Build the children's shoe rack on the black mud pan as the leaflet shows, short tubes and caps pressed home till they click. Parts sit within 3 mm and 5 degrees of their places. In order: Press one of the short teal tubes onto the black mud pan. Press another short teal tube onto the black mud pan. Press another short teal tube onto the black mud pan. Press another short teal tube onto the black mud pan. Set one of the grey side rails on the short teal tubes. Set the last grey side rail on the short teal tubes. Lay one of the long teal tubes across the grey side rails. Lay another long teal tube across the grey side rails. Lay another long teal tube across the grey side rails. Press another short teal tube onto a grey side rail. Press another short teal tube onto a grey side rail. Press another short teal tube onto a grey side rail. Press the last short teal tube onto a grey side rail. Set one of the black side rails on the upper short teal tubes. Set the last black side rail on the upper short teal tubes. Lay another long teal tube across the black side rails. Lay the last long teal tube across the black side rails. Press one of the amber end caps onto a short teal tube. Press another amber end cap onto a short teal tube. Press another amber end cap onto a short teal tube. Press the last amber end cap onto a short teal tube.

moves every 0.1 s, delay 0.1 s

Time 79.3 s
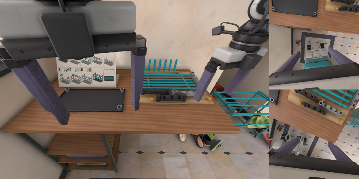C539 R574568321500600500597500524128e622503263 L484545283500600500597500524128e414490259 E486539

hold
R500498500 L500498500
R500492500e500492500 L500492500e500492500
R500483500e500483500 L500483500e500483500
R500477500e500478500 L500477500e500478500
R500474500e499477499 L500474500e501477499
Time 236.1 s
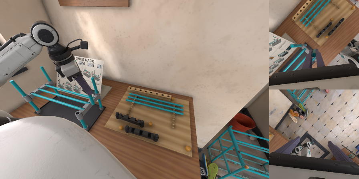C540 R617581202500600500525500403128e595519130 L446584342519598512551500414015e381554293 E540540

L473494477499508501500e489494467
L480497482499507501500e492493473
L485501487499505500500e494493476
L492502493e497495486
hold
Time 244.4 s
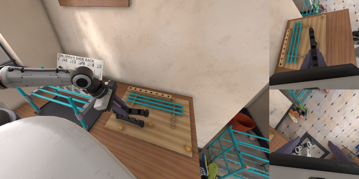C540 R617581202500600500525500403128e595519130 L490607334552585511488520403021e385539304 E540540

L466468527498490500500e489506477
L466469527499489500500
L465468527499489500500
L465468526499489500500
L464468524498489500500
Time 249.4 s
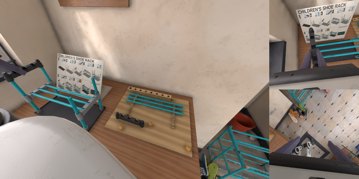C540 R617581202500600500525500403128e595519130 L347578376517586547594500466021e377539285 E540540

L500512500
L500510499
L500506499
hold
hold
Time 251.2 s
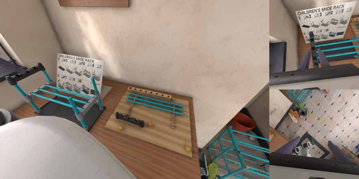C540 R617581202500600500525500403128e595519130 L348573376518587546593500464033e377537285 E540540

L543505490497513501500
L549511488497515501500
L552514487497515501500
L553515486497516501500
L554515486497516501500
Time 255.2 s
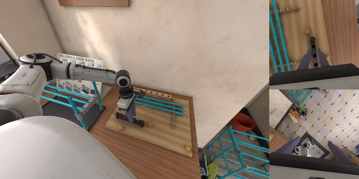C540 R617581202500600500525500403128e595519130 L499632338514599494463500407033e417546331 E540540

L500509500
L500506500
hold
hold
L500500500500501500466
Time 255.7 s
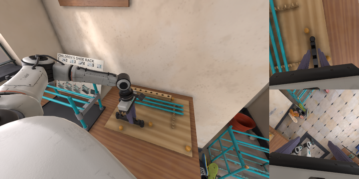C540 R617581202500600500525500403128e595519130 L499635338515599494463500407033e417547332 E540540

hold
hold
hold
hold
hold
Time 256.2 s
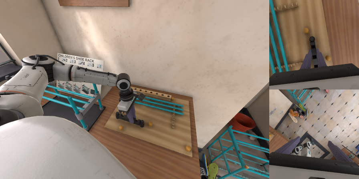C540 R617581202500600500525500403128e595519130 L499635339514599494462500408021e417547332 E540540

L500498500500499500500
L500489500500498500500
L500479500500496500500
L499473501500491500500
L497471501500488500500
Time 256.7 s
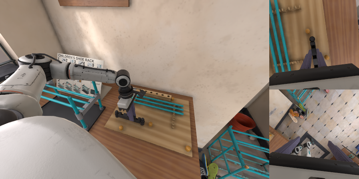C540 R617581202500600500525500403128e595519130 L498629338515599495467500406021e416546331 E540540

L494468502500485500500
L491466502500483500500
L489466503500482501500
L487467503499482501500
L485469504499482500500
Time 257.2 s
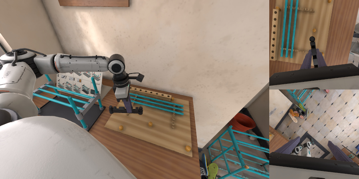C540 R617581202500600500525500403128e595519130 L494611340516599500497500400021e410542328 E540540

L483471504500482500500
L481472504500482500500
L480473505500481500500
L479475505500481501500
L477475505500482501500
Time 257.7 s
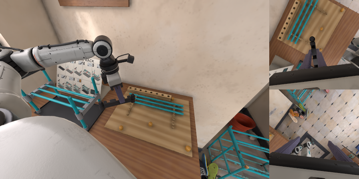C540 R617581202500600500525500403128e595519130 L484595342515599506533500406021e402539322 E540540

L476476505499482500500
L475477506499482500500
L474478506500482500500
L474478506500482501500
L473478506500482501500
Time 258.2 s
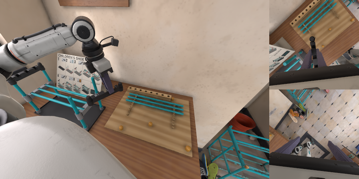C540 R617581202500600500525500403128e595519130 L470582346513599510563500422021e394538315 E540540

L472480506500482501500
L473482505500483500500
L475483505500484500500
L477485505500485500500
L480488504500487501500e497503497
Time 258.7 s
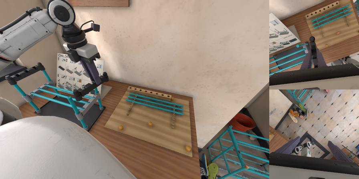C540 R617581202500600500525500403128e595519130 L456572349509599513585500447021e390538310 E540540

L483490504500489501500e498503498
L485492503500491500500e497502498
L488496503500492500500e497501497
L491500502500493500500e497501498
Le498501499
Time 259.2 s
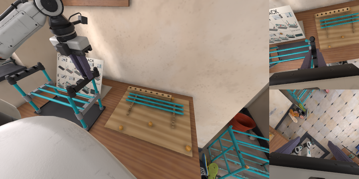C540 R617580202500600500525500403128e595519130 L447568351506599515593500464021e388539308 E540540

hold
L500500500500500501500
hold
L499500500
L494502502
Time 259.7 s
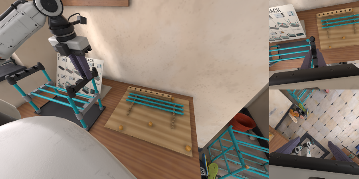C540 R617580202500600500525500403128e595519130 L447568351505599515594501466021e388539307 E540540

L488503504
L487503505
L489503504
L491502503
L493502503501500500500
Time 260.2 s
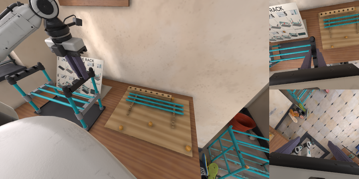C540 R617580202500600500525500403128e595519130 L441569353505599515594500466021e385540304 E540540

L496506502
L499510500
L500511499
Re500500499 L501512500e498504496
L500512500
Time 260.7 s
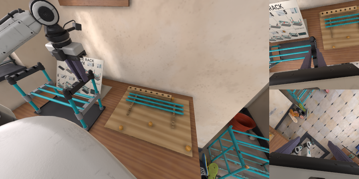C540 R617580202500600500525500403128e595519130 L439574353505599516594501466021e384541301 E540540

L500510500
L500506499
L500502500
hold
hold
L500501500500500500513
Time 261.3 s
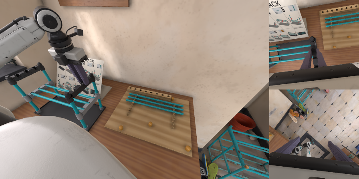C540 R617581202500600500525500403128e595519130 L440578353505599515594500466021e383542300 E540540

hold
hold
hold
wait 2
L500494500
L500483500
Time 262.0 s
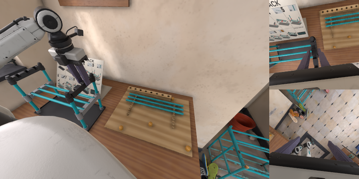C540 R617581202500600500525500403128e595519130 L440578353505599515594500466034e383542300 E540540

L501476501500501500500
L503474501500503499500
L508480502499506499500
L516490504498510500500
L523500507498512500491
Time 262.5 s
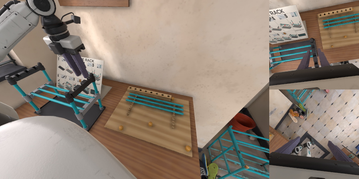C540 R617581202500600500525500403128e595519130 L441567354507599514592499461034e386540305 E540540

L529506508498514499500
L534509508498516499500
L536511509497517499500
L537513510497518499500
L538514511498518499500
